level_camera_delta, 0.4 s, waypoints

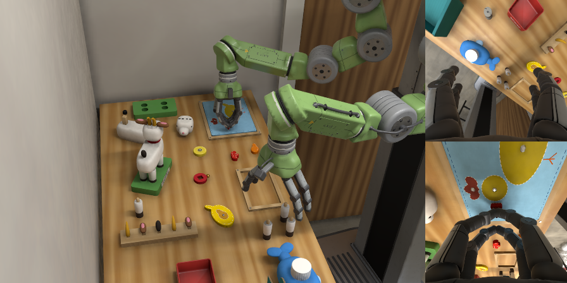R 57 1074 1478, 2 97 -25, 99 2 16, 0, tips 18 -4 144, 18 5 144, -18 5 146, -18 -4 146. L 150 864 896, 0 100 0, -77 0 64, 126, tips 18 74 147, 18 -74 147, -18 -74 147, -18 74 147. Base. Camera 1115, 0 62 79, 100 0 0

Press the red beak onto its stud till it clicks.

R501498499498500498500t501495498i500499496m500498493r500502493 L497501501500500500500 B500500500
